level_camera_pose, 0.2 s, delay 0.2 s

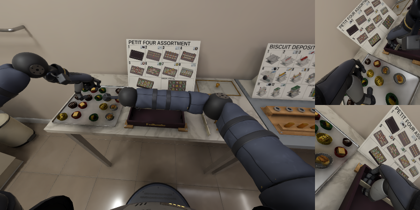R -99 461 406, 5 100 8, 8 -8 99, 13, tips 16 33 124, 24 61 126, 7 61 125, -10 41 62, -21 39 56. L -312 363 395, 0 100 0, -48 0 -88, 29, tips 16 -16 107, 16 -77 108, 6 -44 74, -10 -40 66, -21 -39 60. Base. Head 2 48. Camera 484, 0 74 67, 100 0 0
R475615352505600508508492599013t500500500i500500500m500500500r500500500l500500500 L422591349500600500452500412029t500500500i500500500m500500500r500500500l500500500 B500500500 E500500

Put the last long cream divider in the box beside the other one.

R477607351505600508505492600014t499499500r500500504l500500503 Lm500500499
